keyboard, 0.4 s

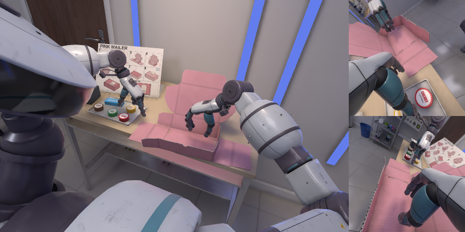R 127 553 682, -2 100 1, -81 -2 58, 55, tips 22 20 153, 30 94 154, 6 96 154. L -195 574 863, -16 98 7, -92 -18 36, 85, tips 21 14 152, 22 -129 153, 8 -55 93. Base. Camera 1445, 2 58 82, 100 -4 0

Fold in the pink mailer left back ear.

R> d1 f57 w2 z4 thumb 0 2 0 middle 1 0 0 L> a16 f4 w19 e1 l1
